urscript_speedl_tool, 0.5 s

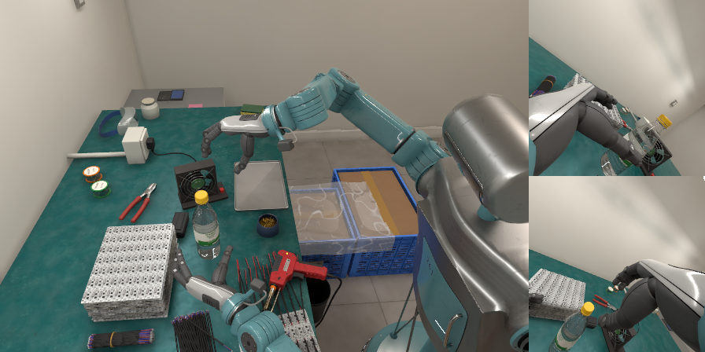R -89 463 616, -41 91 -4, -87 -38 33, 62, tips 15 8 124, 24 85 125, 7 85 125. L -131 633 492, -14 0 99, 99 1 14, 96, tips 15 10 124, 21 -103 125, 4 -103 125. Camera 780, 0 64 77, 100 -1 0

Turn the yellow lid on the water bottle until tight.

speedl(in_tool([-0.001, 0.000, -0.001, -0.01, 0.00, 0.00]), a=5) # right
rq_move(88) # right
set_thumb([0.000, 0.000, 0.000]) # right
set_index([0.000, 0.000, 0.000]) # right
set_middle([0.000, 0.000, 0.000]) # right
speedl(in_tool([0.000, 0.000, 0.000, 0.00, 0.00, 0.00]), a=5) # left
rq_move(0) # left
set_thumb([0.000, 0.000, 0.000]) # left
set_index([0.000, 0.000, 0.000]) # left
set_middle([0.000, 0.000, 0.000]) # left
